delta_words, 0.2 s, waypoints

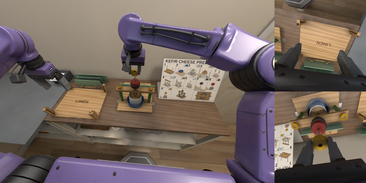R -13 302 381, 2 97 26, -100 0 8, 37. L -390 333 301, 0 100 0, -100 0 7, 94. Base. Camera 605, 0 78 63, 100 0 0

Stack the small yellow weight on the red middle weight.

R right 2 down 9 away 1 tipaway 0 close 9 L right 0 B500500500
